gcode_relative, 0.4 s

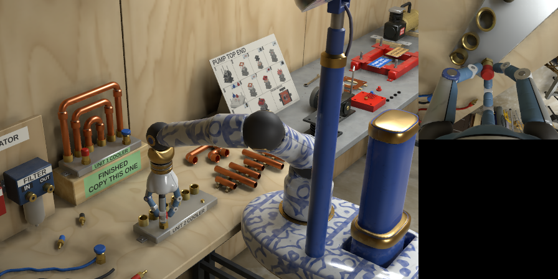R 345 299 69, 1 -1 -100, -98 -21 -1, 22, tips 0 -21 147, 16 9 147, -16 9 147. Base. Camera -668 1294 1053, 57 -67 -47, -76 -65 0

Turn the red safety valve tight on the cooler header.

G91 G1 X-0.1 Y0.1 Z0.4 A-0.1 B0.2 C33.9 S33.2
M100 (thumb) 0.0 -6.0 -0.3
M100 (index) 5.2 2.8 0.0
M100 (middle) -4.6 2.8 0.1
